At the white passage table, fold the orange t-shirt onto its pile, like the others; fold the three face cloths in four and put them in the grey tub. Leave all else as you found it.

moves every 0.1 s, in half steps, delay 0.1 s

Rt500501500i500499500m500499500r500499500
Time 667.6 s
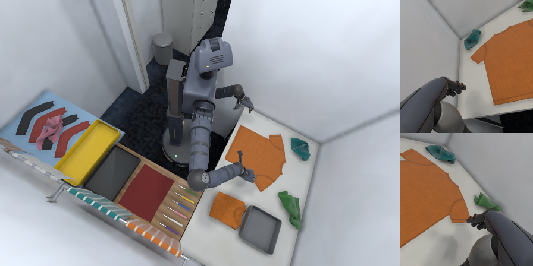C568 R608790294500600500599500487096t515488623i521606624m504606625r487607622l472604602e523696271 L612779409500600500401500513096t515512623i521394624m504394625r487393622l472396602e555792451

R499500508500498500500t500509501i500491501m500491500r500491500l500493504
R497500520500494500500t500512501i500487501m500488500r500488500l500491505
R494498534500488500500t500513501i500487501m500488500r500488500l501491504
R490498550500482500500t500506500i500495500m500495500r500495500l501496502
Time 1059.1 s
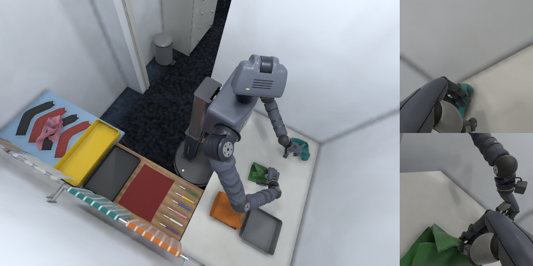C568 R655805301510596526534472590000t517538624i522552626m504548625r487547622l473549609e578728249 L708802336525597495405526520028t515475625i521431625m504432625r488432622l473429609e644743417

R491514479508502496500
R490514481508502496500
R489514483507502498500
R492512486507500498500
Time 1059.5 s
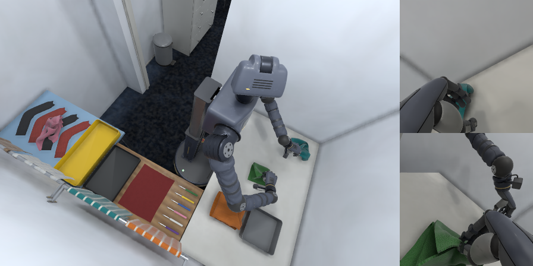C568 R653808297513594532535466587000t517538624i522552626m504548625r487547622l473549609e574732250 L708802336525597495405526520028t515475625i521431625m504432625r488432622l473429609e644743417

R495508490505500498500
R498506493
hold
R498500499
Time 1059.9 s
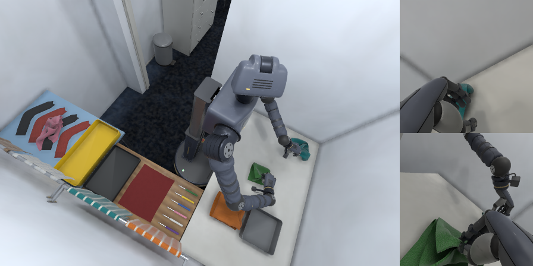C568 R652810295514593534535463586000t517539624i522552626m504548625r487547622l473549609e573733251 L708802336525597495405526520028t515475625i521431625m504432625r488432622l473429609e644743417

hold
hold
hold
R498500495502500501500t504542474i495471484
R496500492t502529485i497483492m501499497r499509501l498508502
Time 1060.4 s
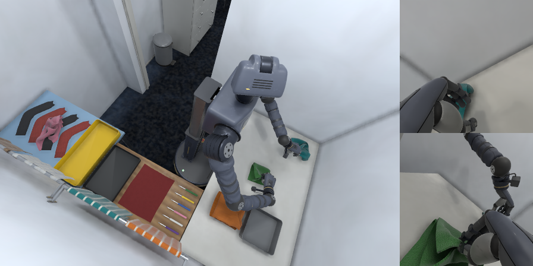C568 R652810295514593534535463586000t517539624i522552626m504548625r487547622l473549609e573733251 L708802336525597495405526520028t515475625i521431625m504432625r488432622l473429609e644743417

R495500492t499499499i499508500m500520502r499521502l497519502
R495500492t497475501i498527500m500530501r498532500l500531500
R495500492t497469501i496528499m500526500r501521499l501524499
R495500490i497522498m500518499e499494491
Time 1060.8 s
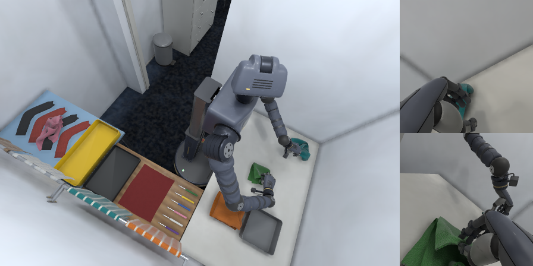C568 R651810293514593535535462586014t516535624i523562627m504565626r486568623l470568612e572733251 L708802336525597495405526520028t515475625i521431625m504432625r488432622l473429609e644743417

R493494489t500491500i499508499m500507500r502506499l501507498e496490488
R494490487i500501500m500503500l501504499
R493488485
R492488486t500501500
